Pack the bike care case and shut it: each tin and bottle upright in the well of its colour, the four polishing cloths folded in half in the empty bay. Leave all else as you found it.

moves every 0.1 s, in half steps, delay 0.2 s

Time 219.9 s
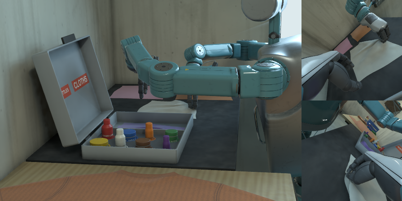C515 R543627717500600500472500404000t517544622i522555624m504554623e606582779 L491609702500600500488500401052t515487625i521420625m504419625e509576613

R530500494 L525514540
R530500494 L525514542
R530500494 L523514540
R527500493 L521512537
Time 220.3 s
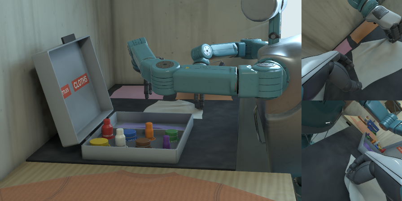C515 R549627716500600500471500404000t517544622i522555624m504554623e611582781 L496612711501600500488500401052t515487625i521420625m504419625e511577620

R524500495 L520510533
R520500496500502500500 L516508528501498502500
R518500497 L514508525
R516500496 L513506521
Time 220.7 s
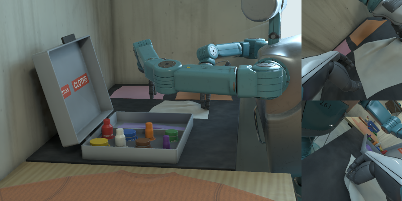C515 R554627715500600500470500405000t517544622i522555624m504554623e615582782 L501614718500600500488500401052t515487625i521420625m504419625e513577627

R510500498 L509506516
R506500500 L504504509
hold
L501500502
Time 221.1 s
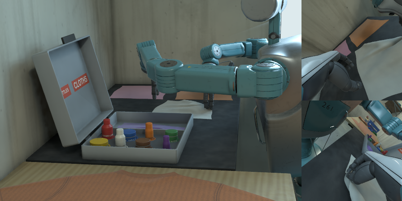C515 R557627714500600500470500405000t517544622i522555624m504554623e617582782 L502615722500600500489500401052t515487625i521420625m504419625e514578630

hold
hold
L501504504500502500500t500503500i500497500m500498500
L506508510500504500500
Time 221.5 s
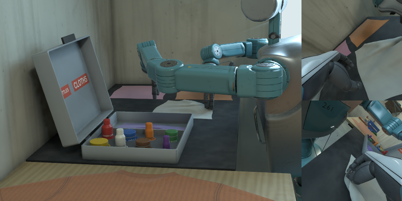C515 R557627714500600500470500405000t517544622i522555624m504554623e617582782 L503615722500600500489500401052t515487625i521420625m504419625e514578630

L509512518500506500500
L511516522500506500500
L510522526500506500500
L513524532500508500500
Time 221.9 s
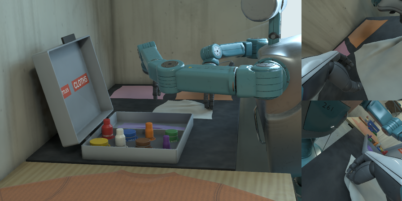C515 R557627714500600500470500405000t517544622i522555624m504554623e617582782 L504618725500600500485500401057t515489625i521417625m504418625e516579634

L514526531500510500500e521498537
L514528529500510500500e522496532
L508528520e516504524
L504530511
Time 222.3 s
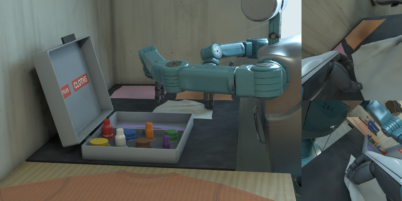C515 R557627714500600500470500405000t517544622i522555624m504554623e617582782 L507623732500600500478500402057t515489625i521417625m504418625e521580641

L501524504
L500520500
L500514500
L500508500
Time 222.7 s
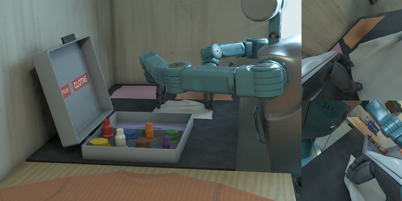C515 R557627714500600500470500405000t517544622i522555624m504554623e617582782 L508629733500600500478500402057t515489625i521417625m504418625e522582643

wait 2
R500500500 Lt500498500i500501500m500501500
Lt500495500i500502500
Lt500489499i500506500m500503500
Lt501484498i500510499m500505499
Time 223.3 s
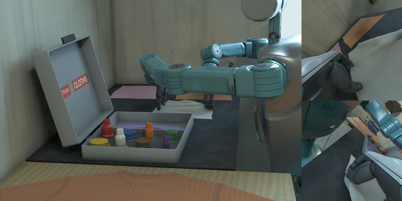C515 R557627714500600500470500405000t517544622i522555624m504554623e617582782 L508629733500600500478500402056t515488625i521418625m504418625e522583643

Lt501486498i500510499m500506499
Li500509499m500506500
Lt500497500i500505500m500505500
Lt500501501i500502500m500502501
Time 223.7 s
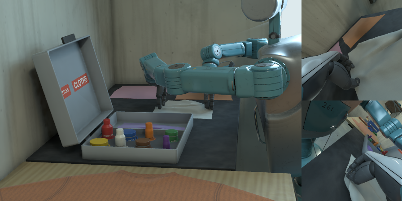C515 R557627714500600500470500405000t517544622i522555624m504554623e617582782 L508630733500600500478500402033t516473623i521427625m504424624e522583643

Lt499506501i500498500m500499500
Lt499510501i500495500m500497500
Lt499510501m500496501
Li500495501
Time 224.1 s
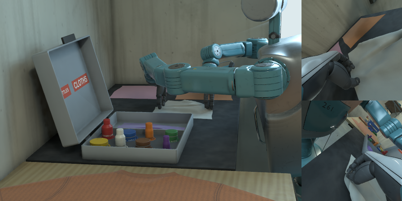C515 R557627714500600500470500405000t517544622i522555624m504554623e617582782 L508630733500600500478500402036t515477624i521427625m504425625e522583643

Lt500505501i500496501m500497501
hold
R500500500 Lt500501500i500499500m500499500
Li500501500
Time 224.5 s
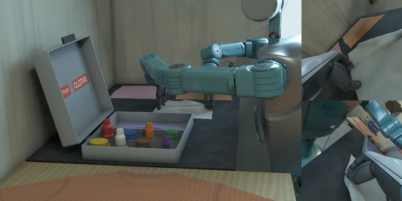C515 R557627714500600500470500405000t517544622i522555624m504554623e617582782 L508629733500600500478500402046t515484625i521423625m504423625e522583643

Lt500498500
Lt500497500i500501500
Lt501491499i500505500m500502500
Lt501485497i500509498m500504499
Lt501483497i500511498m500506499
Lt501487497i500510498m500506499
Lt499508502i500497501m500501501
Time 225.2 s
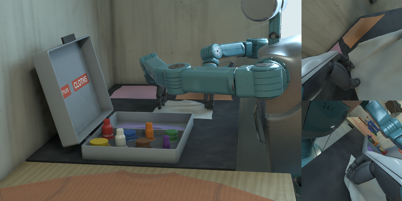C515 R557627714500600500470500405000t517544622i522555624m504554623e617582782 L508630733500600500478500402027t516471622i521431624m504426624e522583643

hold
hold
Lt500506501i500497501
Lm500499501
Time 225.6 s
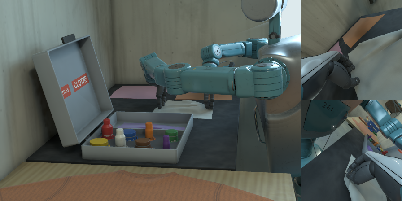C515 R557627714500600500470500405000t517544622i522555624m504554623e617582782 L508630733500600500478500402033t515476624i521429625m504428625e522583643

Lt500503500
L500498500m500498501
L500490500t500501500
L500484500t500499500
L500482500t501500500i500499500m500499500
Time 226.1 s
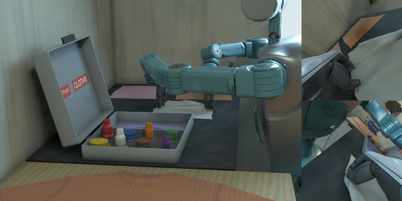C515 R557627714500600500470500405000t517544622i522555624m504554623e617582782 L508629733500600500478500402037t515480624i521428626m504427626e522583643

L500486500t500506500i500493500m500494499
L499494503t500512500i500488500m500489499
L499498503502500499500t500513500i500487500m500487500
L501500502m500491500
